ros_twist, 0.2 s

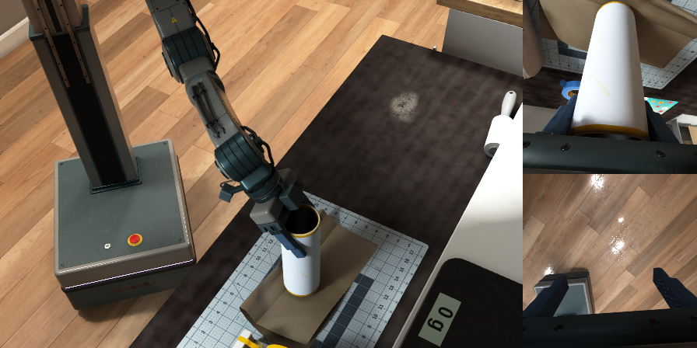R 685 -464 268, 0 0 -100, 0 -100 0, 110. L 793 464 188, 33 47 -82, -82 57 0, 74. Camera 1461 294 1141, -66 10 -75, 22 97 -6

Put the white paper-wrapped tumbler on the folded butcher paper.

right_twist: {linear: {x: 0.000, y: 0.000, z: 0.000}, angular: {x: 0.00, y: 0.00, z: 0.00}}
right_gripper: {position: 0.110}
left_twist: {linear: {x: 0.000, y: 0.001, z: -0.009}, angular: {x: 0.00, y: 0.00, z: 0.00}}
left_gripper: {position: 0.060}
